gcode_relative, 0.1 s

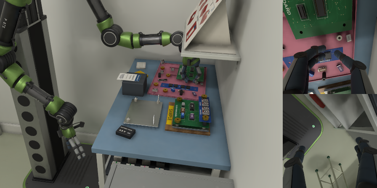R 147 -205 603, 26 -13 -96, 70 -65 28, 126, tips 0 -75 146, 12 74 147, -12 74 147. L 674 180 843, 9 1 -100, 94 -32 8, 21, tips 0 20 146, 12 -18 146, -12 -19 147. Base. Camera 599 -1119 1503, -12 85 -51, 99 15 2

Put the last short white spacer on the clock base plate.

T2 G91 G1 X6.7 Y4.2 Z1.2 A-0.1 B0.1 C0.3 S20.8
